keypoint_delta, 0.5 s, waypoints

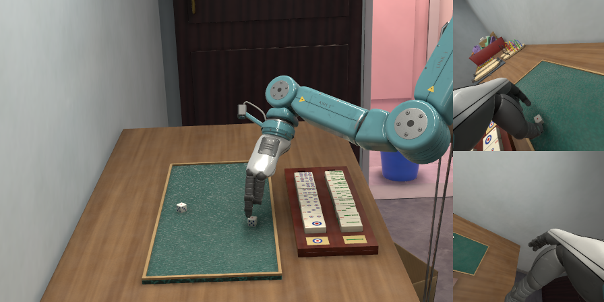R 151 33 1612, 0 100 0, -93 0 36, 96, tips 15 -12 123, 21 106 124, 4 106 125. L 22 570 1242, -20 98 5, 23 0 97, 27, tips 15 -17 124, 15 -76 125, 7 -43 74. Base. Camera 1424, -2 35 94, 100 5 0

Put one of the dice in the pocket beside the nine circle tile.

R500500500 L500525500497500489502500510t500492500i500509500m500500500
